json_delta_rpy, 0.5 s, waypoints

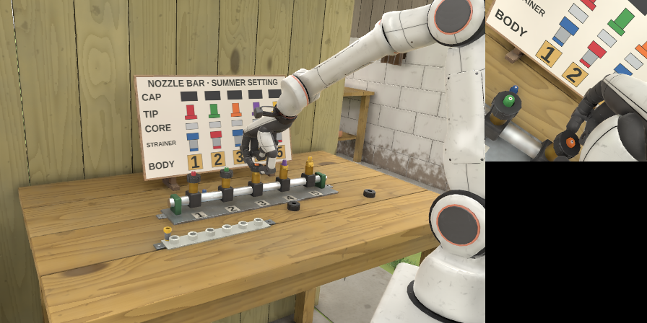R 617 -209 91, 1 -2 -100, 89 -46 2, 21, tips 24 36 154, 24 96 156, 9 62 105, -14 57 93, -30 56 84. Base. Camera 77 825 467, 48 -83 -29, -86 -51 5

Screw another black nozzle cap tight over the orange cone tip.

{"arm": {"position": {"x": 1.2, "y": -0.5, "z": 0.4}, "rotation": {"roll": 0.1, "pitch": -0.6, "yaw": 18.6}, "grip": 0.15, "thumb": {"thumb_x": 0.2, "thumb_y": 0.1, "thumb_z": 0.0}, "index": {"index_x": 0.3, "index_y": -0.2, "index_z": -0.2}, "middle": {"middle_x": 0.0, "middle_y": 0.1, "middle_z": 0.2}, "ring": {"ring_x": -0.1, "ring_y": -0.3, "ring_z": 0.2}, "little": {"little_x": 0.5, "little_y": 0.1, "little_z": 0.2}}, "base": {"forward": 0.0, "left": -0.1, "turn_left": 0.0}}
